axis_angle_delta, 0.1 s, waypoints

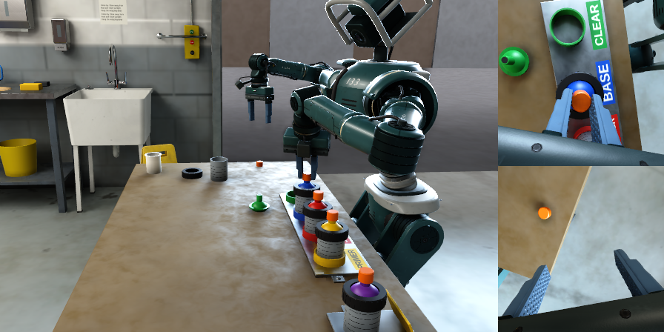R 325 -410 158, -3 4 -100, 59 -80 -5, 82. L 262 180 128, -11 -27 -96, -93 37 0, 23. Base. Camera 507 1292 490, -8 -95 -29, -100 8 1

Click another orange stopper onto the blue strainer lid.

right position: 0.0 0.0 0.0; rotation: -0.31 -0.10 0.95 0.5
left position: 0.0 0.0 -0.7; rotation: 0.88 0.47 0.06 0.4; gripper: 3.7
base: 0.1 0.0 0.0
